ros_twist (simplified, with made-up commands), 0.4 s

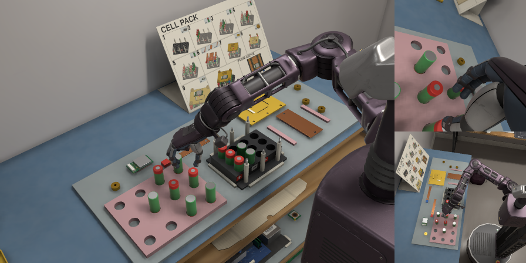R 507 5 986, 0 1 -100, 71 70 1, 33, tips 12 17 105, 20 63 105, 5 62 105, -9 34 55, -19 34 49. Base. Camera -83 443 1708, 59 -48 -65, -66 -75 -4

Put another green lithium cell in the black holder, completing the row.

twist: {linear: {x: 0.020, y: 0.199, z: -0.062}, angular: {x: -0.01, y: 0.02, z: 0.00}}
gripper: {position: 0.033}
thumb: {thumb_x: 0.000, thumb_y: 0.000, thumb_z: 0.000}
index: {index_x: 0.000, index_y: 0.000, index_z: 0.000}
middle: {middle_x: 0.000, middle_y: 0.000, middle_z: 0.000}
ring: {ring_x: 0.000, ring_y: 0.000, ring_z: 0.000}
little: {little_x: 0.000, little_y: 0.000, little_z: 0.000}
cmd_vel: {linear: {x: 0.000, y: 0.000}, angular: {z: 0.000}}
